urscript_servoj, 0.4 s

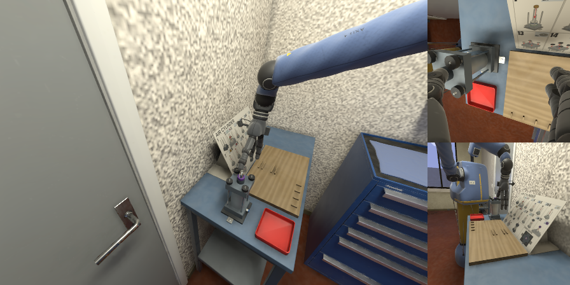R joints 127 20 -127 104 -55 47 -166, 674 -31 189, -31 12 -94, 88 -34 -33, 152, tips 0 -92 176, 15 91 178, -15 91 178. Torso joints 634. Base. Camera 144 14 619, 81 17 -56, 20 -98 0
servoj([2.2154, 0.3541, -2.2113, 1.8215, -0.9585, 0.8143, -2.8912])
rq_move(0)
set_thumb([0.000, -0.092, 0.176])
set_index([0.015, 0.091, 0.178])
set_middle([-0.015, 0.091, 0.178])
set_torso([0.634])
set_base([0.000, 0.000, 0.0000])

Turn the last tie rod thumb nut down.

servoj([2.1979, 0.3486, -2.2162, 1.8137, -0.9519, 0.8005, -2.8936])
rq_move(1)
set_thumb([0.000, -0.091, 0.177])
